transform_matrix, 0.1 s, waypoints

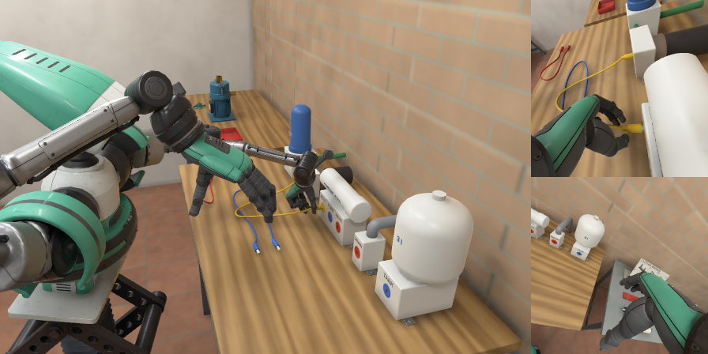R 386 -244 436, 0 0 -100, 100 0 0, 96, tips 15 -12 123, 21 106 124, 4 106 125, -13 107 122, -28 104 102. L 592 388 50, 37 -5 -93, 56 -79 26, 20, tips 15 -30 124, 24 -65 125, 6 -65 125, -10 -40 66, -22 -39 59. Base. Camera 438 -841 793, 1 89 -45, 100 -1 -1
right matrix: -0.001 1.000 -0.003 0.386 1.000 0.001 0.001 -0.244 0.001 -0.003 -1.000 0.436; gripper: 0.096; thumb: 0.015 -0.012 0.123; index: 0.021 0.106 0.124; middle: 0.004 0.106 0.125; ring: -0.013 0.107 0.122; little: -0.028 0.104 0.102
left matrix: 0.743 0.557 0.371 0.592 0.614 -0.788 -0.047 0.388 0.265 0.263 -0.928 0.050; gripper: 0.020; thumb: 0.015 -0.030 0.124; index: 0.024 -0.065 0.125; middle: 0.006 -0.065 0.125; ring: -0.010 -0.040 0.066; little: -0.022 -0.039 0.059
base: 0.000 0.000 0.000

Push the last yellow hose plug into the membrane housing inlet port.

right matrix: 0.000 1.000 0.000 0.385 1.000 0.000 0.001 -0.244 0.001 0.000 -1.000 0.436
left matrix: 0.743 0.558 0.370 0.593 0.615 -0.787 -0.047 0.389 0.265 0.263 -0.928 0.049; gripper: 0.013; thumb: 0.015 -0.033 0.124; index: 0.024 -0.061 0.125; middle: 0.006 -0.061 0.125; little: -0.021 -0.039 0.058
